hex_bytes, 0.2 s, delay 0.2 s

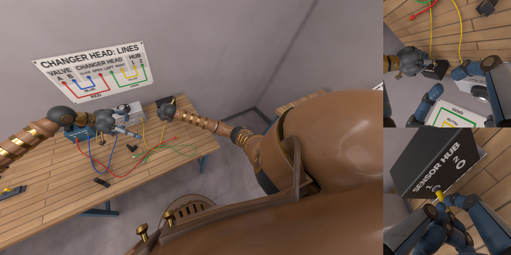R -203 754 675, -29 74 60, 32 67 -67, 0, tips 0 28 137, 9 -5 177, 0 -23 92, -11 -5 178. L -382 595 454, 39 79 48, -50 62 -61, 25, tips 0 22 163, 146 0 158, 0 -23 163, -145 0 159. Base. Camera 808, 0 81 58, 100 0 0

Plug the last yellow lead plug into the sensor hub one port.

800800800800800800FFF8007F88167C38397DB8008008008208407E2800800800800800800DDD800800800800800800800800800800800800800800800
